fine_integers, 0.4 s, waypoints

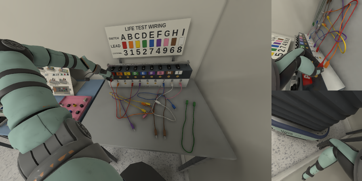R 57 -299 383, -21 -43 -88, 50 72 -47, 81, tips 13 -10 103, 18 89 104, 3 90 105. L 407 582 958, 32 23 -92, -58 81 0, 2, tips 14 -28 104, 13 -48 105, 6 -37 53. Base. Head 41 37. Camera 137 59 1347, 51 52 -68, 65 -76 -10
5691,-29895,38292,-8609,-28418,7425,8060,1264,-1039,10329,1780,8904,10426,341,8967,10527,40721,58206,95821,-8451,26202,1700,221,1378,-2787,10430,1338,-4793,10514,553,-3742,5286,0,0,0,7118,6404

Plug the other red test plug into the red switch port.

5693,-29899,38305,-8606,-28417,7424,8060,1258,-1031,10331,1784,8896,10429,337,8961,10529,40975,58296,95823,-8037,26741,1506,0,1438,-3572,10213,1482,-4060,10314,549,-3747,5282,4,-5,0,7111,6404
